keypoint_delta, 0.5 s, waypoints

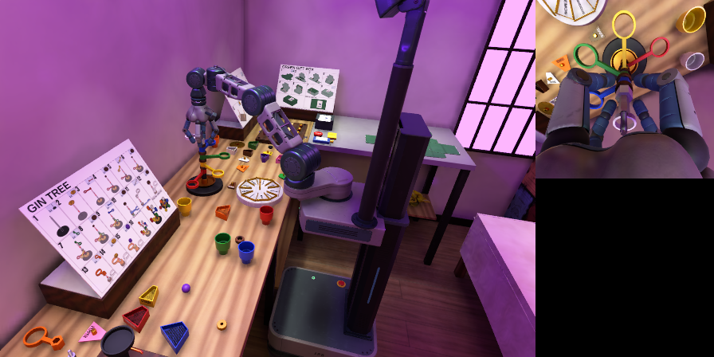R -261 564 1249, 0 100 0, -100 0 -1, 50, tips 0 -34 157, 34 0 157, 0 35 157, -35 0 158. Base. Camera 802, 2 51 86, 100 -4 0

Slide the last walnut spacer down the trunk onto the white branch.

R537396499460509518454484500t500499499i500500500m500500500r500500499 B500500500
